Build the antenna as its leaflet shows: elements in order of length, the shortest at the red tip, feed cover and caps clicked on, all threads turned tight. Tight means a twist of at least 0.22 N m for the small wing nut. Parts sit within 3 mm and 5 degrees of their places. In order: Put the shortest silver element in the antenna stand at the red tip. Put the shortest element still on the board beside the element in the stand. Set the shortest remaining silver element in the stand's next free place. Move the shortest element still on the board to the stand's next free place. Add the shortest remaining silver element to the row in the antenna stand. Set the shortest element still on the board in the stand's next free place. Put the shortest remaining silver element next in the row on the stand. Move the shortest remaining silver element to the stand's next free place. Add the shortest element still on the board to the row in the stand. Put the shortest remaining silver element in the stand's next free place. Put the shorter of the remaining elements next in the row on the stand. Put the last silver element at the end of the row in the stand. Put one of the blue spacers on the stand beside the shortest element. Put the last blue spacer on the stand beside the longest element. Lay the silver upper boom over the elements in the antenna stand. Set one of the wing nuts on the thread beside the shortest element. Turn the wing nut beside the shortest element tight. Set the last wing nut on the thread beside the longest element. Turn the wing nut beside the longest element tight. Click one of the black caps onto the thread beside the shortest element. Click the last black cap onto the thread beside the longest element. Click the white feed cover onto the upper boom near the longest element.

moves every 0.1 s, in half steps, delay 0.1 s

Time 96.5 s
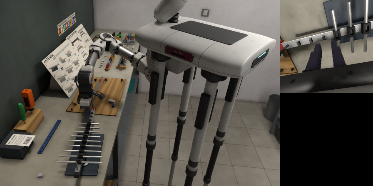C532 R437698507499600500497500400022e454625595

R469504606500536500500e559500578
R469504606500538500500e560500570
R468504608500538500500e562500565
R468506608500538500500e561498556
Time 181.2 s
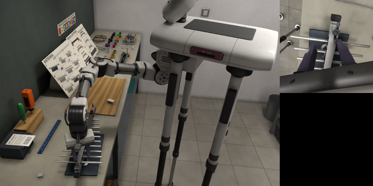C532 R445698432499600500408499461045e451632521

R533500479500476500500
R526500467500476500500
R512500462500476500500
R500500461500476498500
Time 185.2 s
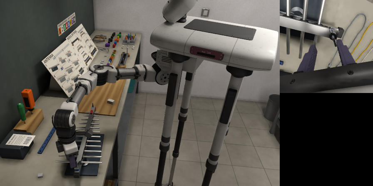C532 R434698425500600500549501413044e453640513

R487500532500478500500
R502500537500478500500
R521500533500476500500
R533500528500476500500
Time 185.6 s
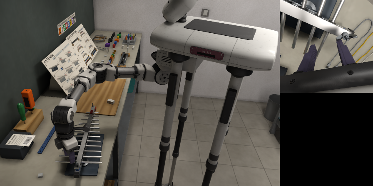C532 R432698431500600500563500422044e451640519

R536500512502476500500
R533500497502476500500e502494500
R525500477500476500500e507494477
R514500464500478498500
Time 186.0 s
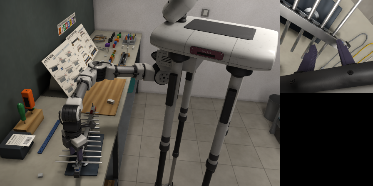C532 R439698433499600500575501434044e450639522

R497500456500478498500
R487500456500478500500
R497502469498486500500
R514504485
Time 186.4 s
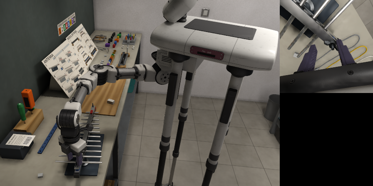C532 R438698425500600501585501447044e452640514

R515510495
R506514499500500502500
hold
hold
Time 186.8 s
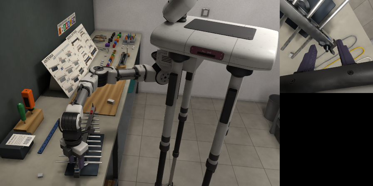C532 R441701424499600500585501447044e453641513

R500500500
R500500500500500500460
R500500500500500500460
R500500500500500500460
R500500500500500500463
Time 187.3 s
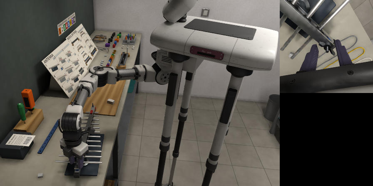C532 R440701424499600500585501447030e453642513

hold
hold
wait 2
R498500502500526500500e500494498
R498500502500568500500
